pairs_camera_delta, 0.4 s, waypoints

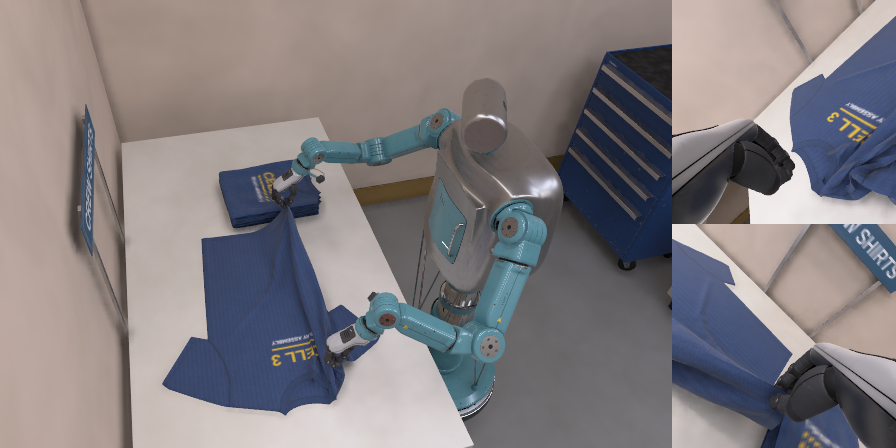R -174 -70 1927, -3 71 70, -96 18 -22, 0, tips 16 38 124, 21 53 126, 3 52 124. L 10 358 1489, -4 72 70, 96 -17 23, 0, tips 13 -48 120, 20 -55 125, 4 -55 124. Base. Camera 2258, 4 -72 -70

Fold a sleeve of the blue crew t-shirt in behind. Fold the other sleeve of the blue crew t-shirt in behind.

R: position x=+4 y=+19 z=+11 rotation rx=-0.4 ry=-0.5 rz=+0.5 thumb thumb_x=+4 thumb_y=+30 thumb_z=-14 index index_x=-2 index_y=-20 index_z=-10 middle middle_x=+1 middle_y=-7 middle_z=-4 | L: position x=+16 y=-7 z=+43 rotation rx=+0.2 ry=+0.7 rz=+0.6 grip=+24 thumb thumb_x=+2 thumb_y=+21 thumb_z=+4 index index_x=+1 index_y=-12 index_z=+1 middle middle_x=+0 middle_y=-12 middle_z=+2
